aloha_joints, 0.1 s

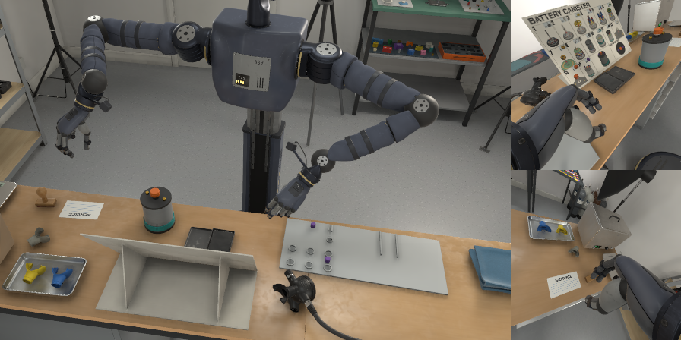R joints 56 90 -60 122 53 -73 73, 456 -458 218, 0 1 -100, 82 -58 0, 35, tips 15 22 124, 24 72 126, 7 72 126, -10 40 66, -22 39 59. L joints 81 69 -122 128 15 -24 93, 397 158 82, -8 -42 -91, -95 31 -6, 28, tips 15 -25 124, 24 -67 125, 6 -68 125, -10 -40 66, -22 -40 60. Torso joints 833. Base. Camera 1375 335 1112, -73 -18 -66, -26 96 3
[1.405, 1.201, -2.122, 2.238, 0.268, -0.417, 1.623, 0.29, 0.015, -0.025, 0.124, 0.024, -0.067, 0.125, 0.006, -0.068, 0.125, -0.010, -0.040, 0.066, -0.022, -0.040, 0.060, 0.975, 1.579, -1.049, 2.124, 0.925, -1.272, 1.276, 0.36, 0.015, 0.022, 0.124, 0.024, 0.072, 0.126, 0.007, 0.072, 0.126, -0.010, 0.040, 0.066, -0.022, 0.039, 0.059, 0.833, 0.000, 0.000, 0.000]

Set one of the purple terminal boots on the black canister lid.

[1.573, 1.316, -2.294, 2.229, 0.505, -0.346, 1.239, 0.18, 0.015, -0.028, 0.124, 0.024, -0.065, 0.125, 0.006, -0.066, 0.125, -0.010, -0.040, 0.065, -0.021, -0.040, 0.060, 0.972, 1.643, -1.041, 2.054, 0.957, -1.279, 1.312, 0.36, 0.015, 0.022, 0.124, 0.023, 0.072, 0.126, 0.007, 0.072, 0.126, -0.010, 0.040, 0.066, -0.021, 0.039, 0.059, 0.833, 0.000, 0.000, 0.000]
